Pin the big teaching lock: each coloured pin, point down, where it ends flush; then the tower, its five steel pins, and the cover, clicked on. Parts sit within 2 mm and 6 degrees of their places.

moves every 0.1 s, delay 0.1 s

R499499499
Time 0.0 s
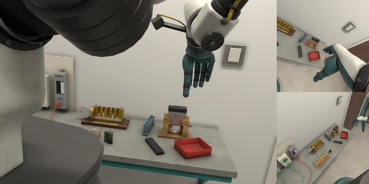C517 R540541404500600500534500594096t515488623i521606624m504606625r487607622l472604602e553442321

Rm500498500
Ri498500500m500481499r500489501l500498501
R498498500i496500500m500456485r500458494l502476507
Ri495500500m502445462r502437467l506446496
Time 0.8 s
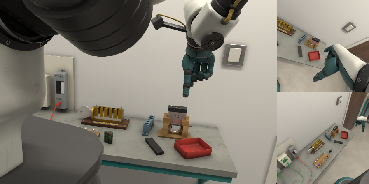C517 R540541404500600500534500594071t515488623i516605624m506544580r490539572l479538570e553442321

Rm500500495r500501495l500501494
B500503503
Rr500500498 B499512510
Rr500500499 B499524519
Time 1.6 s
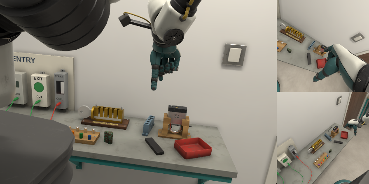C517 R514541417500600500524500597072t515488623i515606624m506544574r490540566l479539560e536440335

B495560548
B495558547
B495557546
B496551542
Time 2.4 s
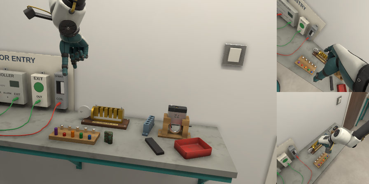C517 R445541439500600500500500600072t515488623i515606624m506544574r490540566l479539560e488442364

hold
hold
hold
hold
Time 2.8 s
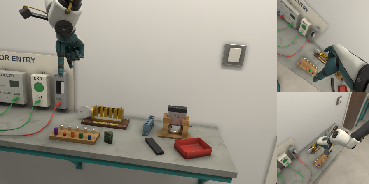C517 R444542439500600500499500600072t515488623i515606624m506544574r490540566l479539560e484442365

hold
hold
hold
hold
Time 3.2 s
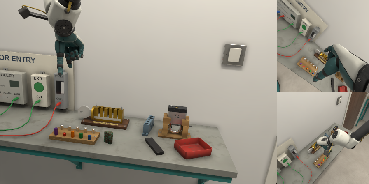C517 R443541439500600500499500600072t515488623i515606624m506544574r490540566l479539560e484441366

hold
hold
R498493499t500509502i500492502
R497486499t500512501i500489501
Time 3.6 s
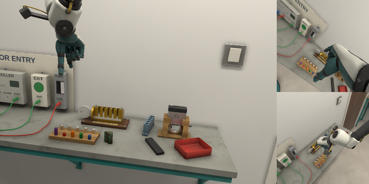C517 R444541439500600500499500600071t515488623i515605624m506544574r490540566l479539560e484442366

R498481499t500513501i500487501
R498481499t500511500i500489500
R498487499t500511500i500488500
Rt500511500i500488500
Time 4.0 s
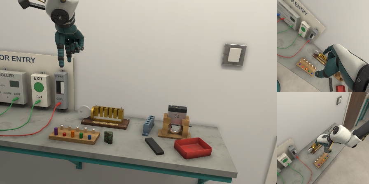C517 R444534439500600500499500600047t515504625i515588626m506544574r490540566l479539560e482438362

R499498500t500511500i500488500
Rt500510500i500488500
Rt500509500i500488500
Rt500509500i500495500
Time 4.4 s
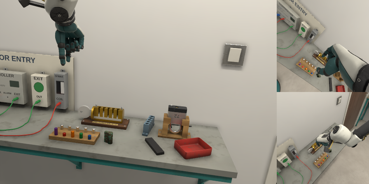C517 R444534439500600500499500600026t515518625i515573626m506544574r490540566l479539560e482437361

R500498500t500509500i500495500
R501498501501500501500t501508498i501489498r500501499l500500499
R502498502501501502500t500502500i500497500r500501500l501500500
R504498503502501502500t501511497i501489497m500500499r500500499l500500499
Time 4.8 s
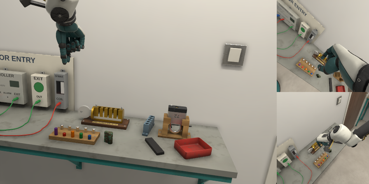C517 R444534439499600501499499600010t516528624i516562625m506544574r490540566l479539559e483437361

R506497504502501502500t499499501i499504501m500500501r500500501l500500501
R507497504502501503500t499498501m500500501
R508498504503502504500
R510498505503502504500
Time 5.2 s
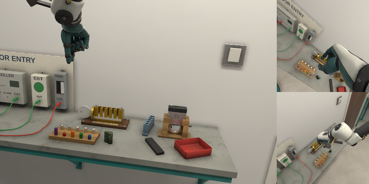C517 R447533441495600504501496600011t515529625i515565625m506544575r490540566l479539560e488442358

R512499505503503504500
R513500505504503504500
R514500505504503505500
R515501505504503505500
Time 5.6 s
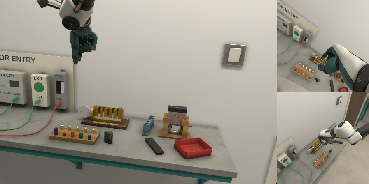C517 R453533444488599509506491599012t515528625i515565626m506544575r490540567l479539560e497451354

R516503504504504505500
R516506504504504506500
R517508503504504506500
R517510503503505506500
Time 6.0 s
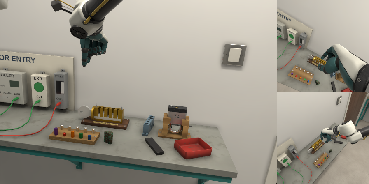C517 R460535446481597516512486598012t515528625i515565626m506544575r490540567l479539560e506466348

R517512502503505506500
R516514501503505506500
R515517500502506506500
R513519500502506506500
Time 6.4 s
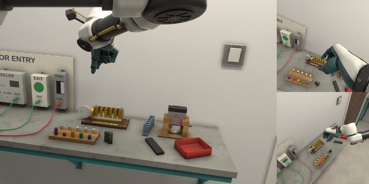C517 R468541446473594522521483596012t515528625i515565626m506544575r490540567l479539560e512485341

R511521500502505506500
R509523499501505507500e496554483
R507525498501505507500e492556484
R504526497501505507500e489552486
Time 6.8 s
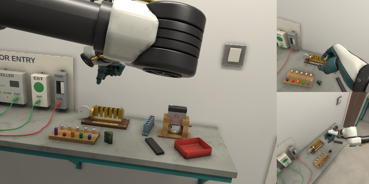C517 R473551446466590527530484594012t515528625i515565626m506544575r490540567l479539560e512505334

R502526497500505506500e487545488
R500527497499504506500e484543489
R496528497499504506500e481541489
R494526496499504506500
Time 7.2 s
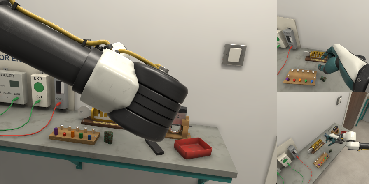C517 R474563444459586529538487592012t515528625i515565626m506544575r490540567l479539560e505527329

R492526496499503506500
R491524497499503505500
R489523497499503505500
R488521497498502505500
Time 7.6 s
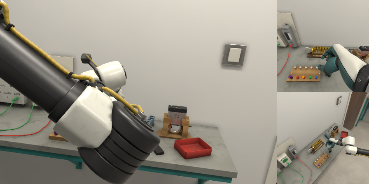C517 R471574443453583530543492590012t515528625i515565626m506544575r490540567l479539560e496543326

R487519497498501505500
R487517497499501504500
R488515497499501504500
R489512498499501503500
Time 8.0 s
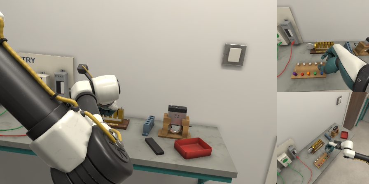C517 R465583441448580530545496589012t515528625i515565626m506544575r490540567l479539560e487553324

R490510498499501503500
R491508499
R493505499499500502500
R495503500
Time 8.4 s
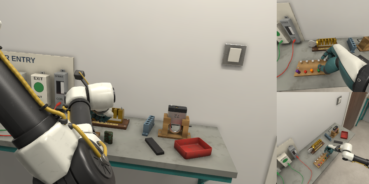C517 R461587441445578530546499589012t515528625i515565626m506544575r490540567l479539560e480558324

hold
hold
hold
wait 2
R498497500
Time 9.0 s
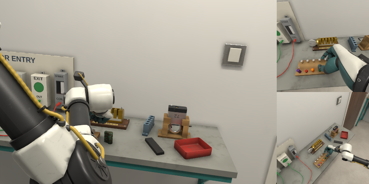C517 R461588441444578529546500589012t515528625i515565626m506544575r490540567l479539560e479559324

hold
hold
hold
R504498495498500496500
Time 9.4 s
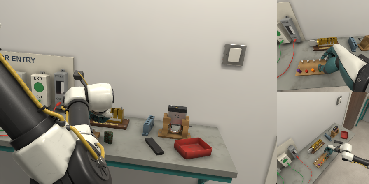C517 R461588441444578529546500589012t515528625i515565626m506544575r490540567l479539560e479559324

R510500491496500491500
R509509492494500487500
R504519496493500485500
R499523499493500486500
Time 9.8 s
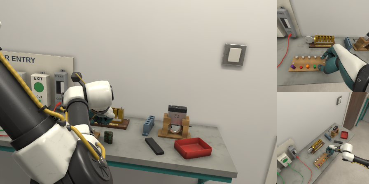C517 R465591437456587523546500589012t515528625i515565626m506544575r490540567l479539560e480559323

R497522501494500488500
R498518501496500492500
R499513500
hold
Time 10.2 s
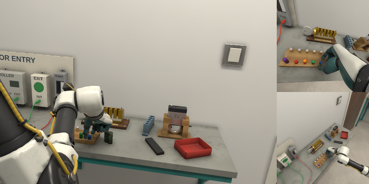C517 R465600437469593516546500589012t515528625i515565626m506544575r490540567l479539560e466568327

R499501499
hold
hold
Rt500507500i500494500
hold
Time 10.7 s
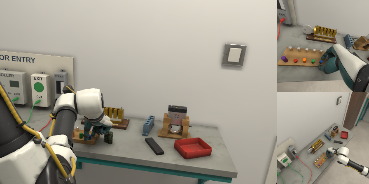C517 R465601437469594517546500589012t515528625i515565626m506544575r490540567l479539560e465568327

Rt500507500i500494500
Rt500506500i501494500
Rt500506500i501494500
Rt500504498i501495498m500500499r500500499l500500499
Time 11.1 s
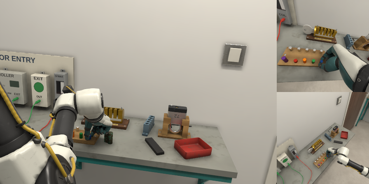C517 R465601437469593517546500589002t515535625i516559626m506544575r490540567l479539560e465568327

R499498500t501505498i501495498m500500497r500500497l500500497
R499491501
R499481502m500500497r500500497l501500497
R501471505m500500497r500500497l501501498
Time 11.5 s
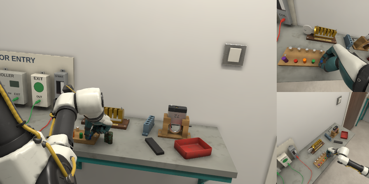C517 R465600437469593517546500589001t515535625i516558626m506544572r490540564l478539558e465568327

R504464510500499500500
R508463522
R512467534500498500500
R514476542500497500500
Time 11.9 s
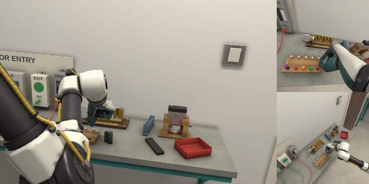C517 R467586442468593517546500589001t515535625i516558626m506544570r490540562l479540556e472564334

R516484546
R516489546500498500500
R516491545500498499500
R515495540
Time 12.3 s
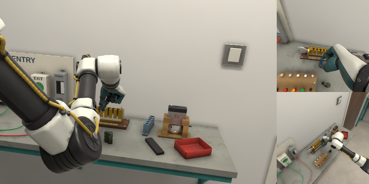C517 R474579461467593515542500591001t515535625i516558626m506544570r490540561l479540556e471561355

R513499535501499499500
R510504526
R507508519
R503511509
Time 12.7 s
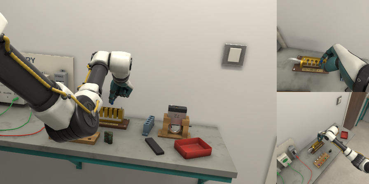C517 R481579476467593514540500592001t515535625i516558626m506544570r490540561l479540556e466555371

R501510503
hold
hold
hold
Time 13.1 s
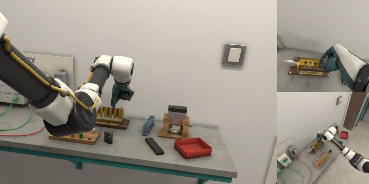C517 R482583479468594515540500591001t515535625i516558626m506544570r490540561l479540556e464554374

R498499499
hold
R498499498
hold
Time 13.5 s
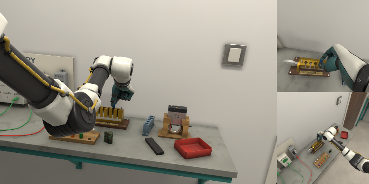C517 R482584479468594515541500591001t515535625i516558626m506544570r490540561l479540556e464554374

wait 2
R499498498
R498500498
R498503498
R499505499
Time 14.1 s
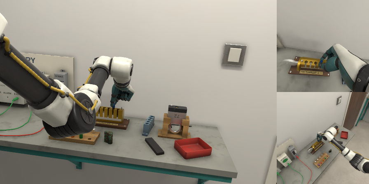C517 R482584479468594515541499591001t515535625i516558626m506544570r490540561l479540556e464555373

R499504499
R499503499
hold
hold
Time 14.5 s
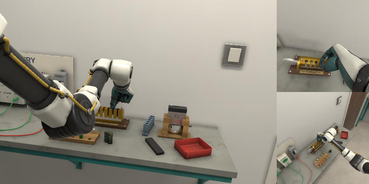C517 R482586479468594515541500591001t515535625i516558626m506544570r490540561l479540556e464555373

hold
hold
hold
hold
R500497499
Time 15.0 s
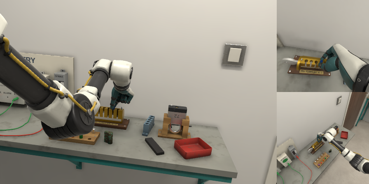C517 R482587479468594515541500591001t515535625i516558626m506544570r490540561l479540556e464555373

hold
hold
hold
Rt501502499i500498499m500500499
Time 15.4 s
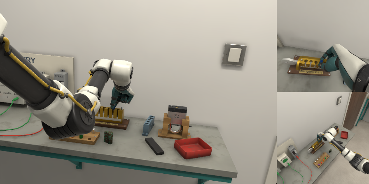C517 R482586479468594515541500591001t515535625i516558626m506544570r490540561l479540556e464555373

R498497499t499500500i500499500m500500499
R498495499t500498500i500502500m500500501
R499494498t500496500i500504500m500500501
R499490498t500492500i499508500m500500502r500500501l500500501
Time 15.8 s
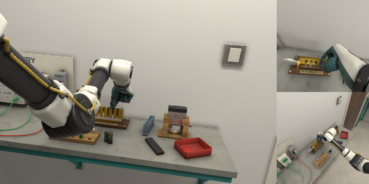C517 R482586479468594515541500591004t515533625i516560626m506544570r490540561l479540556e464555373

R497486495t500494500i499506500m500500502r500500502l500500502
R490483484501501502500t500497500m500500502l500499503
R483486470502501504500m500500502r500500502
R478494460502501506500r500500502
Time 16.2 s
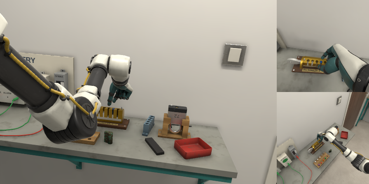C517 R479581474466593516542499591013t515527625i515566626m506544572r490540563l479540558e466556370

R476502455503502508500m500500502r500500502l500500501
R474507453504502510500
R473509453504502510500
R474512455503502510500
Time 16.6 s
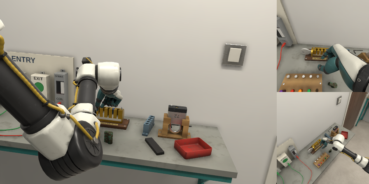C517 R468582456457587522544499590013t515527625i515566626m506544574r490540565l479539559e472562348

R476515458503501509500
R480521466503501507500
R485525476502501505500
R491526486
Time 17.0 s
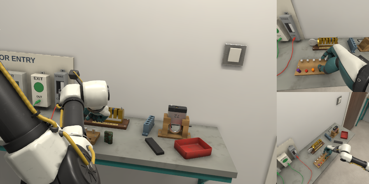C517 R459589440448581528547500588013t515527625i515566626m506544574r490540566l479539559e475563326

R496524494
R498519500
R499513501
R499506500
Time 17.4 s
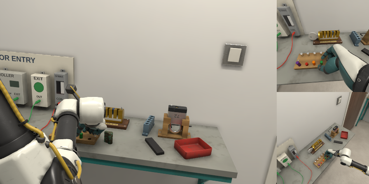C517 R457599438447580528547500588013t515527625i515566626m506544574r490540566l479539559e469566321

hold
hold
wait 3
R499499502
hold
